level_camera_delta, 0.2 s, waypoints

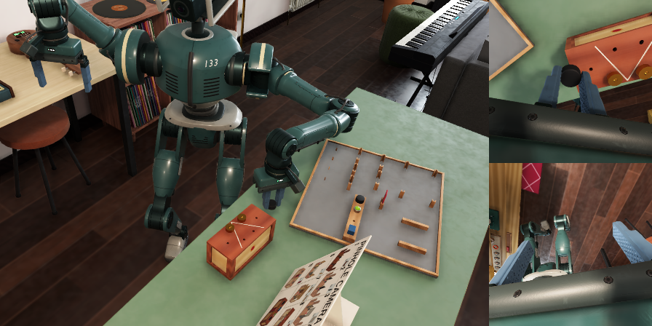R -425 582 947, 0 100 0, -99 0 11, 110. L 133 825 794, 0 100 1, -94 1 -35, 26. Base. Camera 976, 5 65 76, 100 -7 0

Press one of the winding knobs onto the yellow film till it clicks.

R500500500 L470506494499500501475 B500500500
